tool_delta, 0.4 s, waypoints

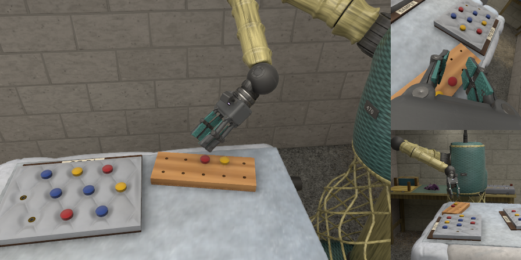R 25 555 709, -69 64 -34, -43 1 90, 40. Camera 681, 0 60 80, 100 0 0

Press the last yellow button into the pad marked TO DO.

R446481475501499499500
